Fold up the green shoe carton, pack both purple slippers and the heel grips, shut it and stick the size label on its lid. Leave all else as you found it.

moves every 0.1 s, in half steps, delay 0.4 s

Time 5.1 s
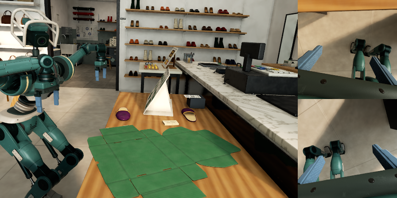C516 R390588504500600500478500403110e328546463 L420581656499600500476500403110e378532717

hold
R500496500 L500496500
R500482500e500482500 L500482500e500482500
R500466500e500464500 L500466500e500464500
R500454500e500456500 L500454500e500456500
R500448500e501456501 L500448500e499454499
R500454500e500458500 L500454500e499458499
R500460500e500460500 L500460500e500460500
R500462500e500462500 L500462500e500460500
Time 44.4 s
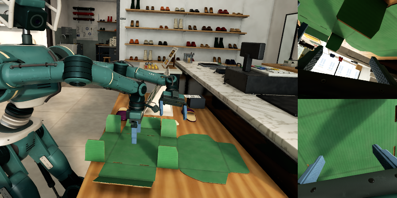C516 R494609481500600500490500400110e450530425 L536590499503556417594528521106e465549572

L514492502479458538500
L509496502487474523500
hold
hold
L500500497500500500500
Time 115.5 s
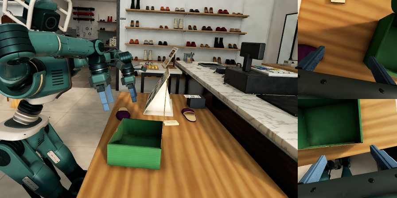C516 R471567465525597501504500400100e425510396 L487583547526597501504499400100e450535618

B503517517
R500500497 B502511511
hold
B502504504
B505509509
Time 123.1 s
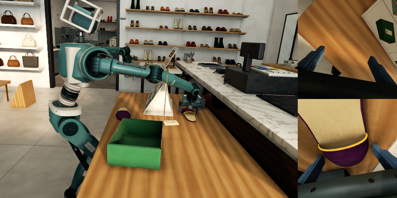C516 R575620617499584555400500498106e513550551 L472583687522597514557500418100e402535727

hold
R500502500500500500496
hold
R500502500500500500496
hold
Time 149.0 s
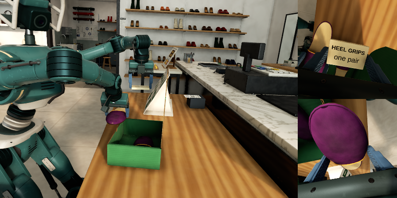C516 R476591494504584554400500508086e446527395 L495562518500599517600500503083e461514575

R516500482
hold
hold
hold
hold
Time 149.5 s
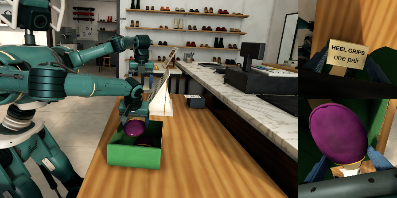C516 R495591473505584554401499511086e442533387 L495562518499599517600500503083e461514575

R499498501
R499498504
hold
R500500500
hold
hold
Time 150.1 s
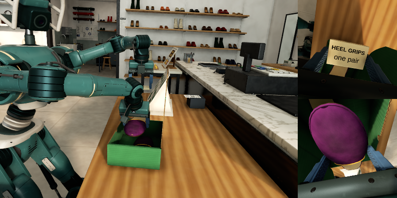C516 R494591474506584554401500511086e442533387 L495562518499599517600500503083e461514575

R527530500
R549562499
R537582498
R514582499e509536514
R501568499e506528511
R500546500499500499515e502526504
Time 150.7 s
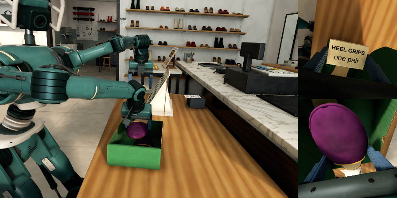C516 R500598473505584554401499511086e445538390 L495562518500599517600500503083e461514575

R499524501e502510504
Re499504499
hold
hold
hold
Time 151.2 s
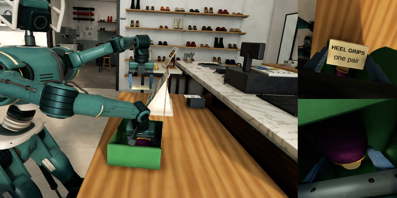C516 R502614473506584554401500511096e447545393 L495563518499599517600500503083e461515575

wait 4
R501502499
hold
hold
hold
R500448500 L493516472499528501500
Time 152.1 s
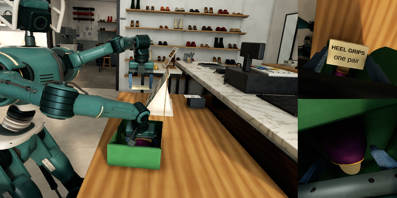C516 R502613473506584554401500511101e447546393 L495562518499599517600500503083e461515575

R496398499 L488532444499554501500
R470392497 L484538434499564501500
R447418490 L484538434499564501500
R453454453 L485540436499562501500
R470486414e445492435 L485540433497562503500
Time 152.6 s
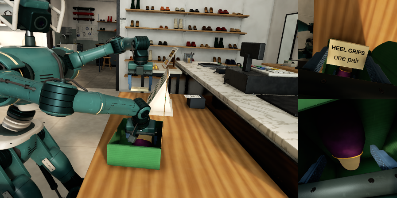C516 R501602473506584554401500511101e446540391 L493566512502599516599501483083e463516572

R480506391501500501500e440506435 L485538433497562503500
R485514382 L484538434499564501500e513516458
R488514382 L485536436499562501500e512514460
R488514387 L484538434497564503500e512520457
R491510433 L484540434497562503500
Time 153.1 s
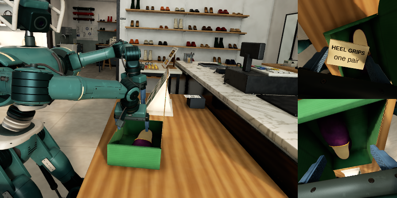C516 R491592456506584554401500511101e432534376 L489577494509599511571502429083e468522561

R497502479 L484538434499562501500
L482536436499564501500
L484534440497558503500
L491522462499536501500
hold
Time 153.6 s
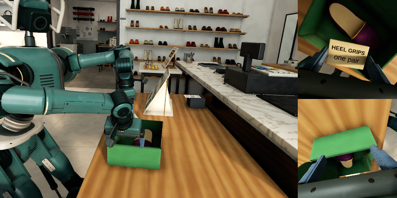C516 R488594434506584555401500511101e420537366 L484587475511599503517501402083e471528548

L499500501
R500500500
Re500490500 L500508500
L500546500500498500500
L499588501
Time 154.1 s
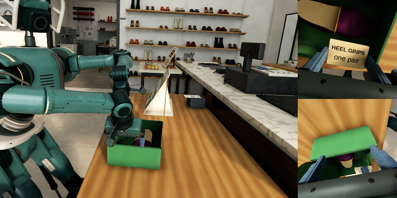C516 R489594434506584554401500511101e421537366 L481592467510599499489500401083e471532542

L499608501500498500500
L500602500
L500578500
L500552500500500500515
L500526500
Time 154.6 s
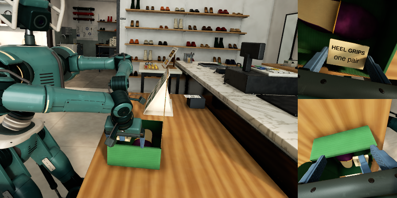C516 R489594434506584554401500511101e421536367 L481609467510599499491500400083e472539541

hold
hold
hold
hold
hold
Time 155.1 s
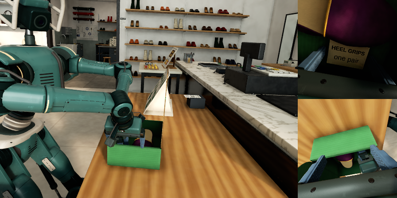C516 R489594434506584554401500511101e421536367 L481621467510599499491500400098e472546540

hold
R519448517505524491460 L500444500
R537394536510550482460 L497388500
R542372543512558481460 L480374501
R543376539512556481460 L465390506499496501460
R545376537513556479460e498430517 L473404530495484506460
R542374537513558479460 L491418559489472509460
R540376539513558482461 L516428581487460512461
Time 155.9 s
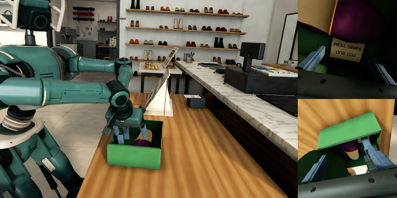C516 R494579439526580554406507535082e418529366 L480605467511599499491500400098e472536542

R542376534513558482500 L536432594484450515500
R543376530512558481500e520418561 L544432598483448517500e468484611
R541380532513558479500e523418574 L544430598483448517500
R547408537517556478500e531436582 L544432595483448517500
R559446542520552475500e545456591 L545432594483450517500
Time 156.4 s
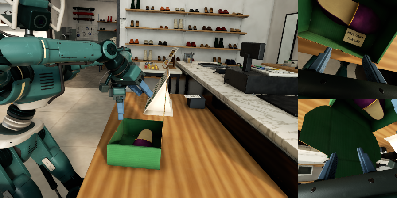C516 R505545449566566536441516579037e420508374 L479581481504600492516492402061e469528564

R578494548522550469500e564484600 L548430596483450517500
R581530551524544468500e575512602 L548430596484448515500
R550530534516524479500 L548434594484448515500
R516514512507508493500 L552440586484448515500
L566468559485452519500
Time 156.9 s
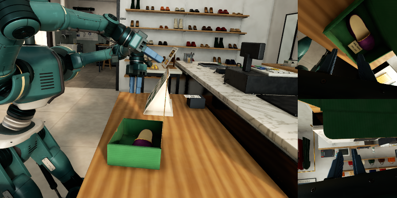C516 R520520460589546503492509599020e431493398 L491561508497597475563483424045e458525588

L587498532484452524500
L607530507486452528500
L604544491489456525500
L566532489492474515500
R500500500 L522512493
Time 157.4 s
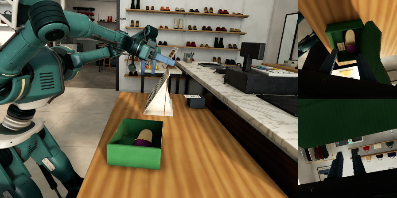C516 R528524466594534492509500600020e437496407 L508547529497591458593488466045e454525593

hold
L500502497501500499500
R501504499 L501506496501500499495
R501516496 L506526481501500501500
R500528494500502500500 L512550465500502503500
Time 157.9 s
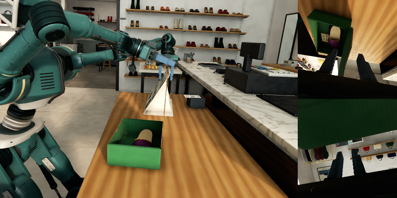C516 R528525466594534492509500600020e438496407 L525554529495586450600501491045e461527583

R501534493500504500500 L515564457
R503532494 L513558461500502500500
R500520497 L507536477
hold
R501508499 L500500500500500500500
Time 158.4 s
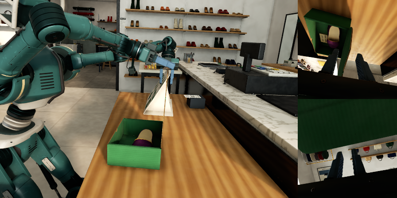C516 R529529465593534491510500600020e439498406 L527561523493586450600502490040e464531580

L500500500500500500460
hold
hold
hold
hold
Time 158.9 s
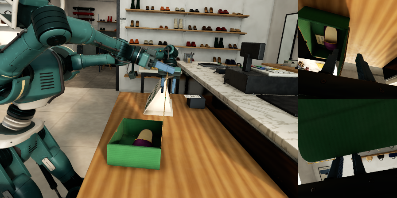C516 R529531464594534490510500599020e440499406 L528567519493587450599502490039e465533578

hold
hold
hold
hold
L503500500
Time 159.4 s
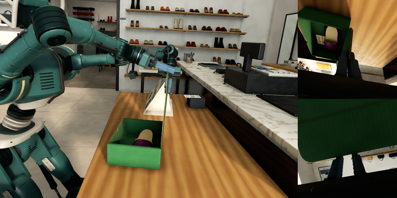C516 R529531464594534490511500599020e440499406 L528567519493586450599502490002e465533578

L504500498
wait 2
L503500500
hold
R499508499 L503500500500500500507
R492508500
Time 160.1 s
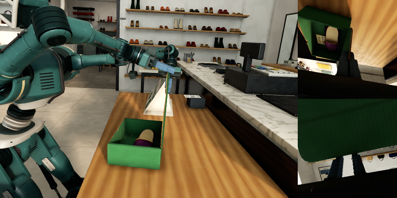C516 R529531464594534490511500599020e440499406 L528567519493586450599502489002e465533577

R483510501
R475512501e491492498
R469516502e491490498 Le500492500
R466522502500500506500
R463528502501500511500
R460536502499500513500
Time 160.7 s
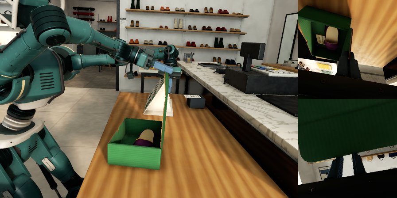C516 R525532465594533490511500599020e438498405 L528567519493586450599502489002e465533577

R463542502501500511500
R467546500501500511500
R472548499501500514500
R477546498501502517500e503504500
R482544500501502517500e503502503
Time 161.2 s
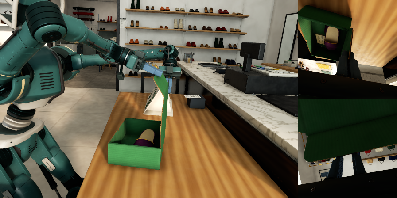C516 R515537466592539491510500599021e437497403 L529567519494586450599501489002e465532577

R489542501499500516500
R496542502499500513500
R500542500500500508500
R504536498
R504524498
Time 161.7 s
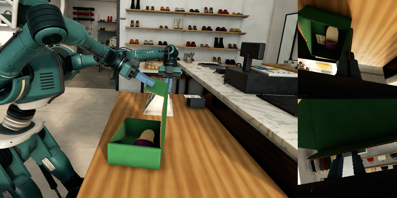C516 R510547466586550491511500599020e438498403 L529567519493586450599501489002e465532577

hold
hold
hold
R467474486500496503520
R437446468499490504500
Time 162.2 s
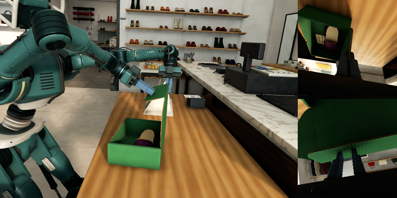C516 R510554466585552491511500599020e440501403 L529567519493586450599502489002e465532577

R443458447495474509500e426484409
R462488431489454515500
R473504428488446516500
R478506429488446516500
R478504432488448513500
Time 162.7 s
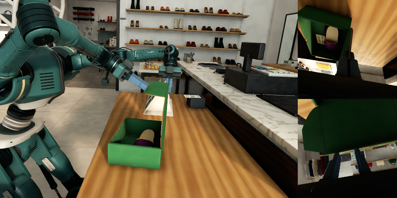C516 R501546460583555498500502600040e430498391 L529567519493586450599502489002e465532577

R481504435489452512500
R489506434488452513500
R502508443487450515500e489546477
R518510449487446515500e517536493
R542514459488444516500e550518516
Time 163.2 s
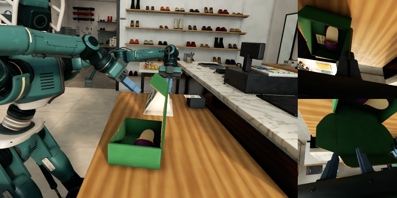C516 R494547440567568530452509587040e408511366 L529567519493586450599502489002e465532577

R559514467487444518500
R565514475487448515500
R564512477489452512500
R558512480489456512500
R553516486491462510500
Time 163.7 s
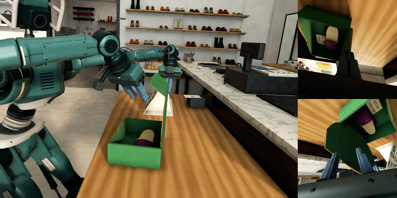C516 R502550427534580549414505551040e416519367 L529567519493586450599502489002e465532577

R545524492491470508500
R527538506495482503500
R511548521
R503552527
R501546525499502499460
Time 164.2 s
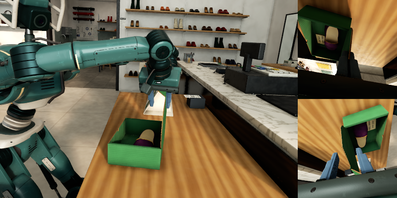C516 R516555423505586551401498513040e440521387 L529567519493586450599502489002e465532577

R502528515500500500500
hold
R500500500
hold
hold
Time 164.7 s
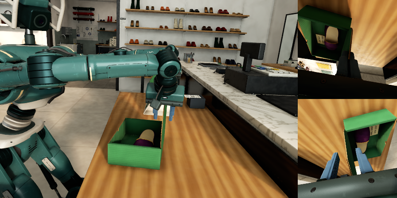C516 R518566429503587550401497511030e442526389 L529567519493586450599502489002e465532577

hold
hold
hold
hold
R486500504500526497507 L487500499500474497500
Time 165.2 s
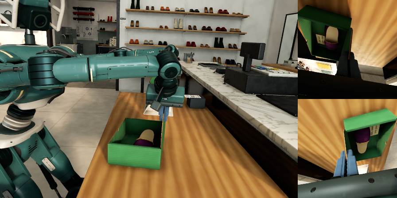C516 R518566429503587550401498510002e442526389 L529567519493586450599502489002e465532577

R473500506500550494500e440476433 L473500500500450494500
R467498510503558494500 L467500498498442496500
R475498513505560497500 L476500494496440499500
R480498517508560497500 L480500490493440499500
R480496520510558495500 L479498487490440496500
R481496521512558492500 L481498483488440495500
R484496524514558491500e471462496 L482498481488440492500
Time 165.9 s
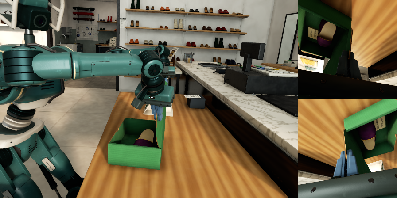C516 R513566431523586545411501545003e429521376 L523567519513586451597499525002e456531592

R487496526514558491500 L485498481488442492500
R489496528511558491500 L486498480490442491500e504478490
R490498526509558490500e514476523 L489498477491440489500
R490500526508556488500e526488528 L487500475492442488500
R491502525507556490500 L487502475492444488500
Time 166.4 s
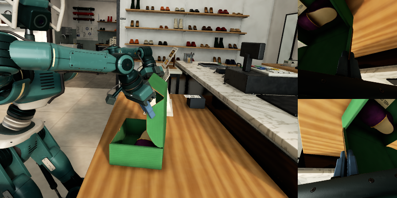C516 R508566435551581528449502586003e421511374 L518567515543582462568498573002e451528598

R491502525505554491500 L485504478494448489500
R486506522504544487500 L481508483495456485500
R480512517503532484500 L475514486496468483500
R471516512503520481500e518498524 L468520493496482480500
R462522509502508480500e512502513 L463526499497492479500
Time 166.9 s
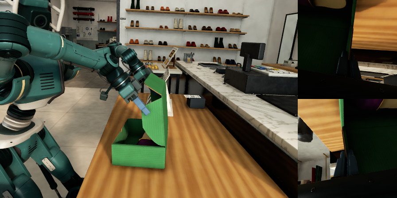C516 R506566442567574498502501600003e429504385 L514567509566574488519500598002e458523587

R458528508500500479500 L459532504499498477500
R456534507500496479500 L458538505499502477500
R461536505499494480500 L462544506500504479500
R463540505499494480500 L464546508500506479500
R469542505499492486500e525534511 L468550506504506487500e509526490
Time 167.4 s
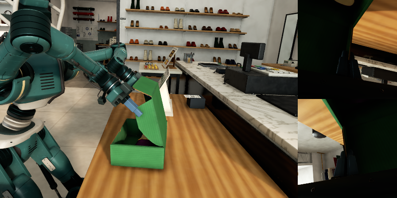C516 R498571445578560483524497597003e434504391 L505572508579561499498505600002e461526582

R475538504498492490500 L476548506505506491500e510500480
R486524504500494494500 L487534502505504497500e509488481
R495510503 L496520502506502503500e505490488
L501512501e501498496
hold
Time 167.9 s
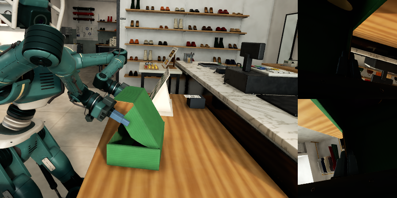C516 R488581445589543485519496598003e441513394 L496581509590542493504507600003e463532581

L503510500504500504519
hold
L504508501504500504500
R500502500501498501500 L503502503e500492500
L500504503503502503506e499488499
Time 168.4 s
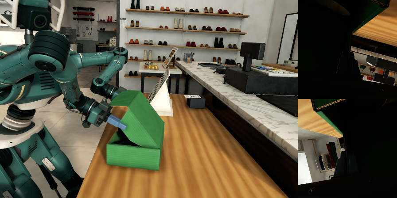C516 R487583446590541486517496598003e442514394 L494583510591541492506506600002e464531580

L487522502504504517500e495492506
R500502500 L475540504506504532500e492496515
L468548506507504541500e491496513
L470544513505504539522
L492518557506502529500
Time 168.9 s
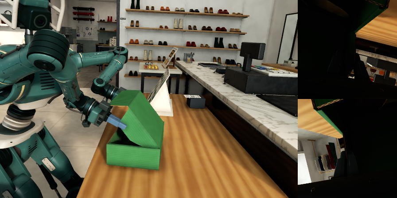C516 R487583446590542487516496599003e441514394 L494585510589544492507504600027e463529580

L513488603505504521540
L514464596504516520537e385480620
L506448559504530522500e393490592
L498432520504544525500e421498555
L491422495503556527500
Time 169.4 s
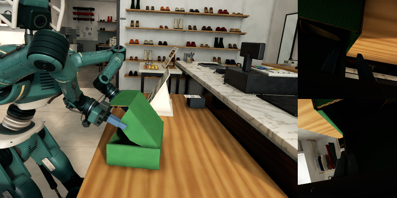C516 R487583446590542487516496599003e441514394 L489594519570571493510500600050e452527597

L488420481503562527500
L489426474504562528500
L494440462504562528500
L503456449504562528500
L511472437503562530500
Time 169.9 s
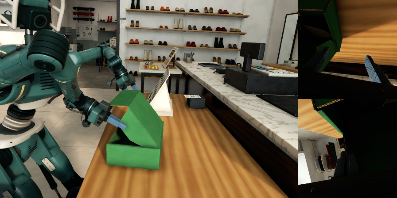C516 R487583446590542487516496599003e441514394 L489576528547584473546503589082e432524611

L517482427502560528500
L520488424503560527500
L521488425503560527500e581490382
L523488426503560527500e573494367
L523490429504558525500e561504356
